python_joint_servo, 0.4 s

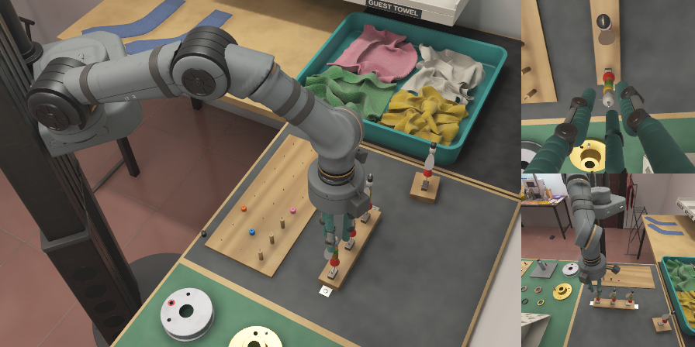R joints 96 -66 64 66 -16 58 54, 451 -397 956, 0 0 -100, 98 -17 0, 30. Torso joints 905. Base. Camera 185 -996 1908, 14 64 -75, 95 -31 -9
arm.servo_j([1.682, -1.152, 1.122, 1.151, -0.277, 1.016, 0.947])
arm.gripper.move(0.030)
torso.move(0.905)
base.move(0.000, 0.000, 0.000)

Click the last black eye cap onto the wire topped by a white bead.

arm.servo_j([1.695, -1.166, 1.131, 1.149, -0.274, 1.003, 0.455])
torso.move(0.907)
